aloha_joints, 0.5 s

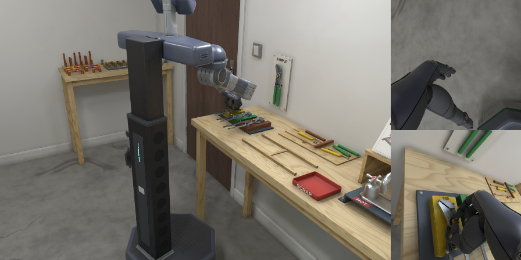R joints -10 64 -80 64 29 -107 118, 516 24 894, 3 -3 -100, 63 -78 4, 3, tips 17 34 106, 18 58 108, 7 44 63, -10 42 56, -22 41 51. L joints 90 12 -5 31 2 -35 -7, 107 469 495, -9 -47 -88, -15 -86 48, 96, tips 15 12 123, 21 -106 124, 4 -106 125, -13 -107 122, -28 -104 102. Torso joints 616. Base. Camera -947 -1185 1612, 63 66 -41, 72 -69 0
[1.566, 0.203, -0.080, 0.547, 0.037, -0.602, -0.118, 1.00, 0.015, 0.012, 0.123, 0.021, -0.106, 0.124, 0.004, -0.106, 0.125, -0.013, -0.107, 0.122, -0.028, -0.104, 0.102, -0.170, 1.124, -1.393, 1.110, 0.500, -1.875, 2.063, 0.03, 0.017, 0.034, 0.106, 0.018, 0.058, 0.108, 0.007, 0.044, 0.063, -0.010, 0.042, 0.056, -0.022, 0.041, 0.051, 0.616, 0.000, 0.000, 0.000]

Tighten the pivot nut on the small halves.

[1.567, 0.200, -0.080, 0.552, 0.038, -0.605, -0.119, 1.00, 0.015, 0.012, 0.123, 0.021, -0.106, 0.124, 0.004, -0.106, 0.125, -0.013, -0.107, 0.122, -0.028, -0.104, 0.102, -0.297, 1.140, -1.279, 0.888, 0.537, -1.972, 2.242, 0.08, 0.017, 0.029, 0.106, 0.018, 0.063, 0.108, 0.007, 0.044, 0.063, -0.011, 0.042, 0.056, -0.022, 0.041, 0.051, 0.615, 0.000, 0.000, 0.000]
